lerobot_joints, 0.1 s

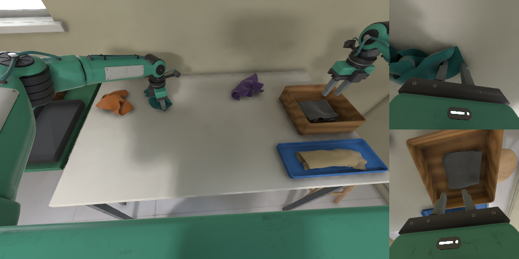R joints 101 69 -104 81 -85 87 11, 601 -566 152, 0 0 -100, 1 -100 0, 40. L joints 91 20 -112 69 99 -69 -27, 707 121 13, 0 0 -100, -96 -27 0, 32. Torso joints 570. Head -3 53. Camera 129 -6 573, 60 -3 -80, -5 -100 0
{"right_j1.pos": 101.5, "right_j2.pos": 68.9, "right_j3.pos": -103.9, "right_j4.pos": 80.6, "right_j5.pos": -85.4, "right_j6.pos": 87.3, "right_j7.pos": 10.6, "right_grip.pos": 36, "left_j1.pos": 91.0, "left_j2.pos": 19.6, "left_j3.pos": -112.4, "left_j4.pos": 68.8, "left_j5.pos": 99.4, "left_j6.pos": -69.4, "left_j7.pos": -26.7, "left_grip.pos": 29, "t1.pos": 570.0, "pan.pos": -2.8, "tilt.pos": 52.9}

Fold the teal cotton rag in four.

{"right_j1.pos": 101.5, "right_j2.pos": 68.8, "right_j3.pos": -103.9, "right_j4.pos": 80.5, "right_j5.pos": -85.4, "right_j6.pos": 87.3, "right_j7.pos": 10.6, "right_grip.pos": 36, "left_j1.pos": 90.7, "left_j2.pos": 19.7, "left_j3.pos": -112.6, "left_j4.pos": 69.0, "left_j5.pos": 98.8, "left_j6.pos": -68.8, "left_j7.pos": -26.4, "left_grip.pos": 25, "t1.pos": 569.7, "pan.pos": -2.8, "tilt.pos": 52.9}
